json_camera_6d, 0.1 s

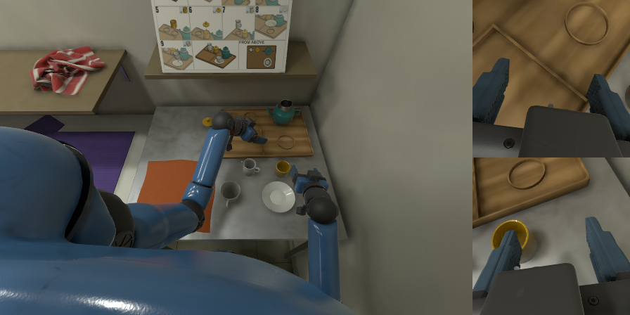R 255 51 730, 10 -41 91, 99 15 -4, 71. L 89 -103 828, 60 7 80, 53 71 -46, 86. Base. Head 19 57. Camera 738, 0 -54 -84
{"right": {"position": [0.255, 0.051, 0.730], "rotation": [0.118, -0.899, -0.422, 0.988, 0.149, -0.041], "gripper": 0.071}, "left": {"position": [0.089, -0.103, 0.828], "rotation": [0.598, -0.698, -0.394, 0.529, 0.713, -0.460], "gripper": 0.086}, "base": [0.000, 0.000, 0.000], "head": [0.331, 1.000]}

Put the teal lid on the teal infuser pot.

{"right": {"position": [0.260, 0.103, 0.712], "rotation": [0.198, -0.897, -0.395, 0.955, 0.267, -0.128], "gripper": 0.071}, "left": {"position": [0.089, -0.103, 0.828], "rotation": [0.596, -0.699, -0.394, 0.532, 0.712, -0.458], "gripper": 0.086}, "base": [0.000, 0.000, 0.000], "head": [0.329, 1.000]}
